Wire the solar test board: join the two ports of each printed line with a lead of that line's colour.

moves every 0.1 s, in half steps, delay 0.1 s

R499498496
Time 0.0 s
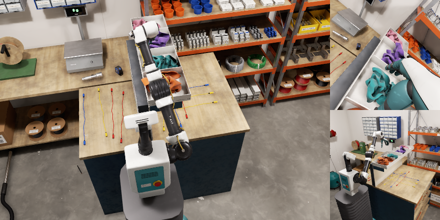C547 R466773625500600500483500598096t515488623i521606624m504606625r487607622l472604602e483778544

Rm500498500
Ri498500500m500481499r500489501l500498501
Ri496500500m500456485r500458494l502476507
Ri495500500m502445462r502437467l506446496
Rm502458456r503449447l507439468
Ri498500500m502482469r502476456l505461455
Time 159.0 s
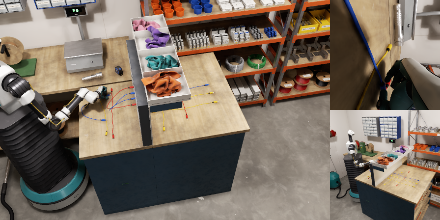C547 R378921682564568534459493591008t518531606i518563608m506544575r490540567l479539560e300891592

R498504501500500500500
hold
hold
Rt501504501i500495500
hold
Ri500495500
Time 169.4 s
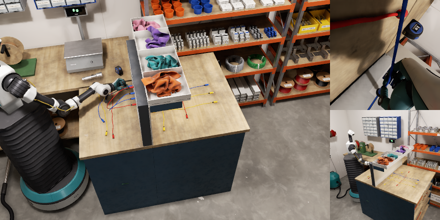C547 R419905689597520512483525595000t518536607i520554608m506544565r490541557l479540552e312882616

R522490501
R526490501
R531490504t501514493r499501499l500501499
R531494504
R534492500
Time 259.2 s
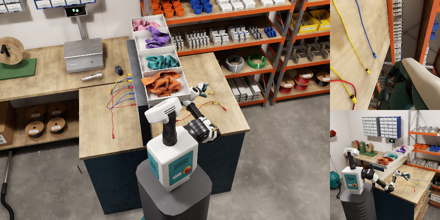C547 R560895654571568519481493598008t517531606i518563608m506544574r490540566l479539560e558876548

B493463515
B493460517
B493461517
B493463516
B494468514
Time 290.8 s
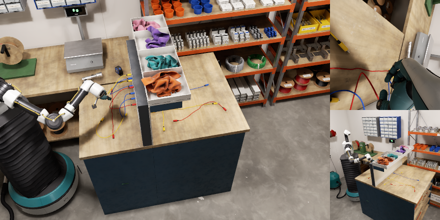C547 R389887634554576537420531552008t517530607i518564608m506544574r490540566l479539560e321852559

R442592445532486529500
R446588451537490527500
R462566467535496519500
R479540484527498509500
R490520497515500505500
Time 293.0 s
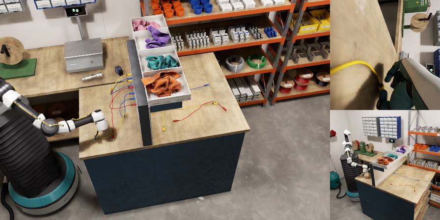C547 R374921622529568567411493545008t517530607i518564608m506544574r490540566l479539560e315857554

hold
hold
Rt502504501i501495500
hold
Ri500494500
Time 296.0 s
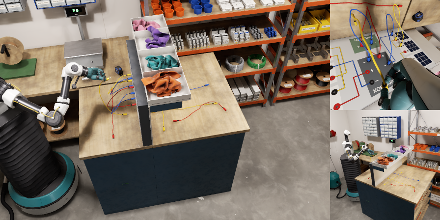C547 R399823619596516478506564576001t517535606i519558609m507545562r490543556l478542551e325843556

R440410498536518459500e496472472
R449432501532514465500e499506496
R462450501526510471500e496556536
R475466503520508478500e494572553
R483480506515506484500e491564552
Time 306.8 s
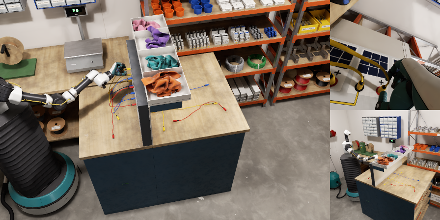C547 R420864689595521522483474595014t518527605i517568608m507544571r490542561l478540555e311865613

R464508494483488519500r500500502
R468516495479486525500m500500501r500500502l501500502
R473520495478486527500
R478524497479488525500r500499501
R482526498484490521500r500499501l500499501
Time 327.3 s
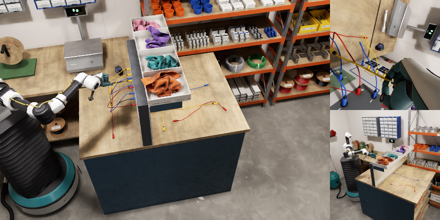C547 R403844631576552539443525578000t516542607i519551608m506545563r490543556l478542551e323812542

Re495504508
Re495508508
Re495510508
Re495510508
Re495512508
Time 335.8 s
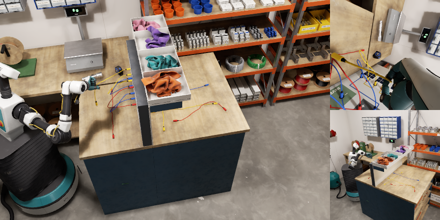C547 R383847627574555538444519581000t516542607i519551608m506545563r490543556l478542551e329870548

hold
hold
hold
R496494501
hold
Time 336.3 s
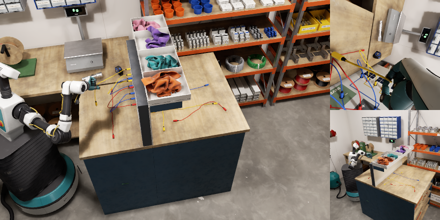C547 R383847627574555538444519581000t516542607i519551608m506545563r490543556l478542551e329870548

hold
R501498508501498502500e541548553
R506500521501498504500e565572596
R510504539501496508500e562562612
R512512557503492514500e549544616
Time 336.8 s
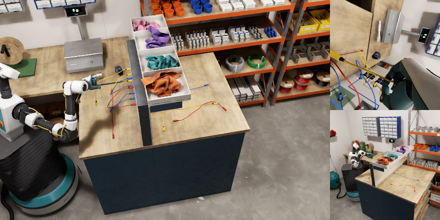C547 R384848630573556539443517580000t516542607i519551608m506545563r490543556l478542551e335878558

R512522574505490519500e538538616
R509540578505490526500e522534584
R502546563506494528500
R492548537505498526500
R486542507503502525500
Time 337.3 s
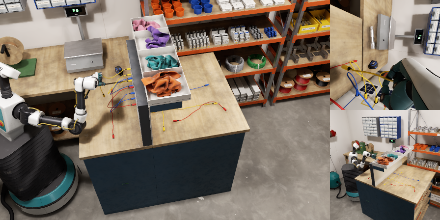C547 R386858648556568547435501576000t516542607i519551608m506545563r490543556l478542551e343888582

R485526478498504518500
R486510456493506511500
R488488436486504503500
R489468428479502495500
R487452430477496485500
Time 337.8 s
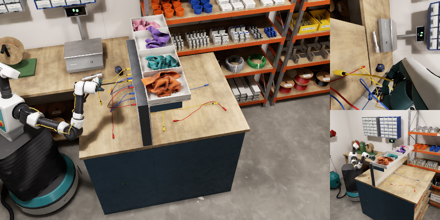C547 R383862638550577540438499579000t516542607i519551608m506545563r490543556l478542551e340886569

R486452443481492482500
R490466465490496484500
R492480484499500485500
R493488492504504488500
R492488495507504489500
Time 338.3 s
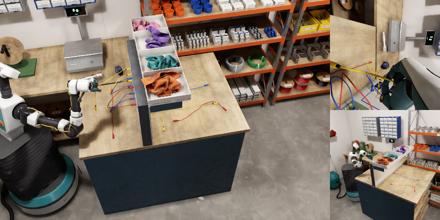C547 R382854627560572534438515577000t516542607i519551608m506545563r490543556l478542551e341882571

R493492492509502488500
R493492492509502488500
R490486497505502490500e432422401
Re462452454
hold
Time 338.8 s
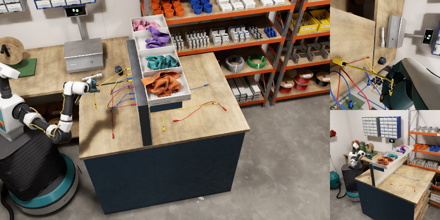C547 R380853626567565536442517579000t516542607i519551608m506545563r490543556l478542551e329870548

hold
R500494500502500499500
hold
hold
hold
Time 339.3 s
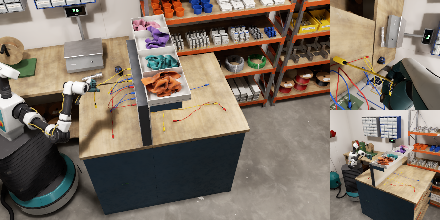C547 R381853626567565536441517579000t516542607i519551608m506545563r490543556l478542551e327868547

R503500508501500502500e537552544
R507502519501500504500e563580586
R509504531502498506500e558568594
R513510546502498510500
R519522563504498516500
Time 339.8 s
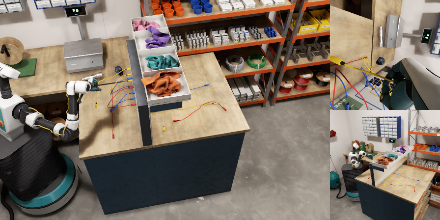C547 R383854631565566538440514579000t516542607i519551608m506545563r490543556l478542551e337880560

R518538572504500522500
R511548566504502524500
R501550544504506522500
R495548521503508520500
R488536491500510517500
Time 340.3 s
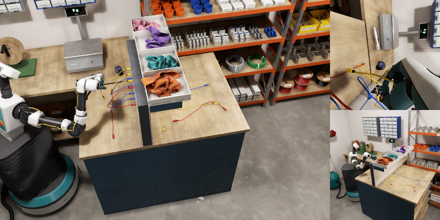C547 R386866646551577539441499580000t516542607i519551608m506545563r490543556l478542551e343890579

R487524469496510512500
R484504450491508505500
R484484438487504498500
R482464432482496492500
R478450434481490488500
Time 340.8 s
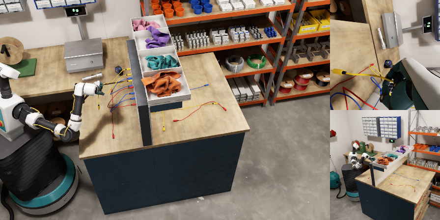C547 R383869635549582530446502584000t516542607i519551608m506545563r490543556l478542551e337883561

R478456451488490483500
R483470470498494482500
R486480484502496487500e435412402
R490484495501498491500e451430437
Re480470480
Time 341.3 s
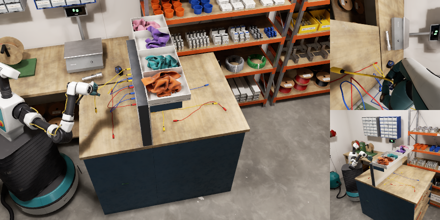C547 R379861625558577528442515580000t516542607i519551608m506545563r490543556l478542551e330871549

hold
hold
R497494499
hold
hold
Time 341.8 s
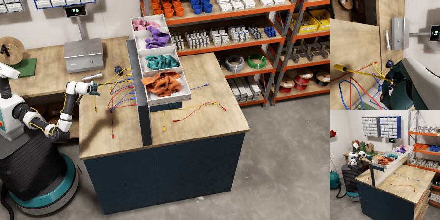C547 R379861626558576528442515580000t516542607i519551608m506545563r490543556l478542551e327867547

R496494499e494494496
Re494492496
R496494499502500499500
Re503504501
R498494501e503502501
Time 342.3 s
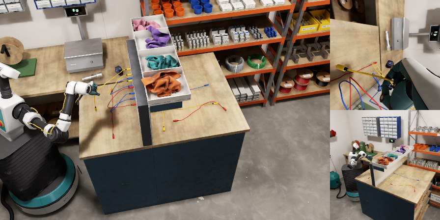C547 R379861626559576528442515580000t516542607i519551608m506545563r490543556l478542551e326866546

R498492501500500500500e503498501
hold
hold
hold
hold
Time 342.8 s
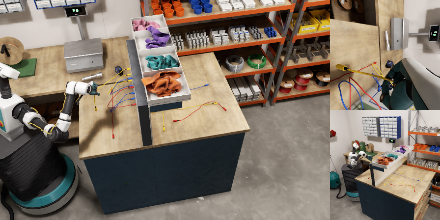C547 R379861626558576528442514580000t516542607i519551608m506545563r490543556l478542551e326866546

hold
hold
hold
hold
hold
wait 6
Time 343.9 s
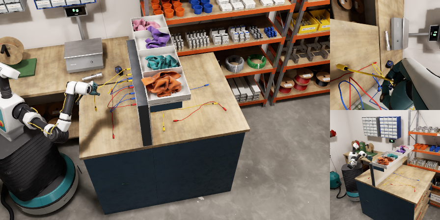C547 R379861626558576529442514580000t516542607i519551608m506545563r490543556l478542551e326866546

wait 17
R498498501
R498512511499498503500
R501540532498494507500
R500574553495490510500
R495604568493488515500
R488620572494488517500
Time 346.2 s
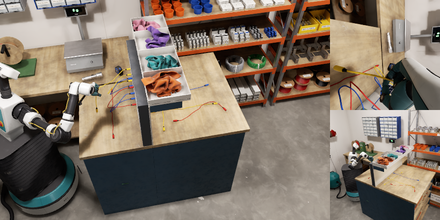C547 R379870632554579529438513578000t516542607i519551608m506545563r490543556l478542551e330871550

R479626571494488519500
R469618562496488518500
R469600550497490516500
R474570533498492511500
R483536517
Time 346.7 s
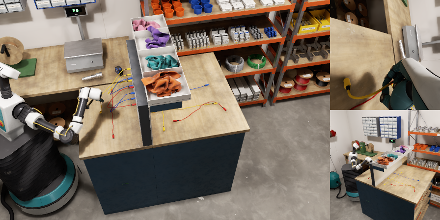C547 R374902648537588530429506570000t516542607i519551608m506545563r490543556l478542551e335889559

R491510505
hold
hold
hold
hold
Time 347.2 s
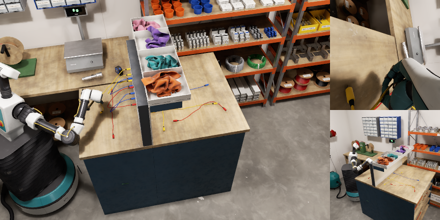C547 R372907651534589530427504569000t516542607i519551608m506545563r490543556l478542551e336892561

hold
R498498501
hold
R498498501
hold
hold
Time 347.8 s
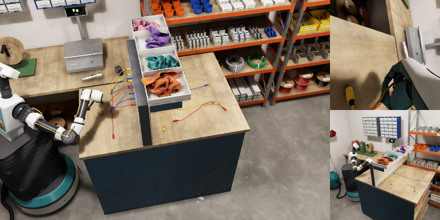C547 R372907651534589530427504569000t516542607i519551608m506545563r490543556l478542551e336893561

hold
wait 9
R498498501
hold
Re499502503
Re496498501
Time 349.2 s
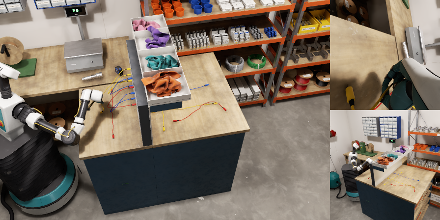C547 R372908651534589530427504569000t516542607i519551608m506545563r490543556l478542551e336893561

Re494494502
R497500499e494494502
Re492494501
Re492494503
Re491492503
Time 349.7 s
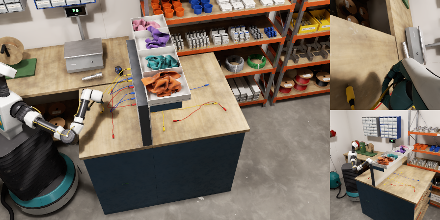C547 R372908651534589530427504569000t516542607i519551608m506545563r490543556l478542551e334892561

Re491494503
Re489494504
Re488494507
Re486492507
Re484492508
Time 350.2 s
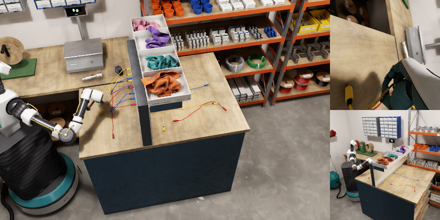C547 R372908651534589530427504569000t516542607i519551608m506545563r490543556l478542551e332889562

Re484492508
Re484490508
Re484490508
Re484488510
Re484488510
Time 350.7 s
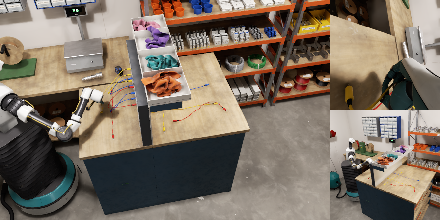C547 R372908651534589530427504569000t516542607i519551608m506545563r490543556l478542551e328887564

Re484486508
Re484484508
Re483484511
Re483482511
Re483480511
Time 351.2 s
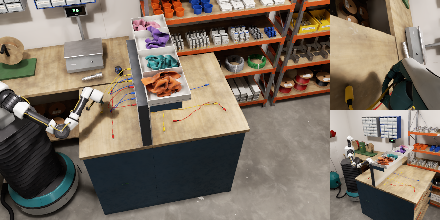C547 R372908651534589530427504569000t516542607i519551608m506545563r490543556l478542551e323883566

R496496499e483478511
Re483478511
Re484476510
Re484476510
Re485474512
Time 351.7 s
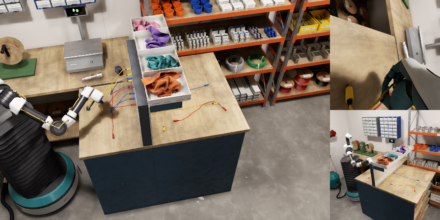C547 R372908651534589530427504569000t516542607i519551608m506545563r490543556l478542551e319878569

Re485472512
Re487476511
Re490480508
R497496499e494484506
Re496484506
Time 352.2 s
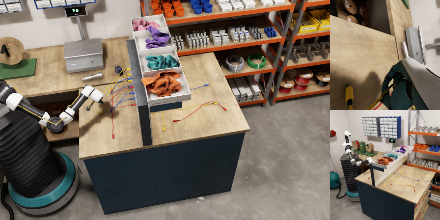C547 R372908651534589530427504569000t516542607i519551608m506545563r490543556l478542551e315872572

Re496486506
hold
Re497490503
hold
hold
